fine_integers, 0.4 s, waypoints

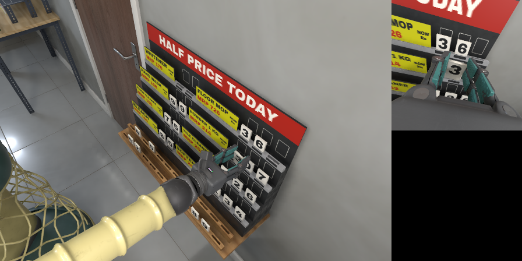R 977 112 353, 63 75 -21, 76 -65 -6, 39. Base. Camera 939 -359 989, -11 66 -74, 99 17 -1
97684,11162,35318,-19109,-8273,-15030,3897,0,0,0

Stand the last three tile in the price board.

104671,9925,39713,-18807,-8010,-15217,3005,4,-2,-2
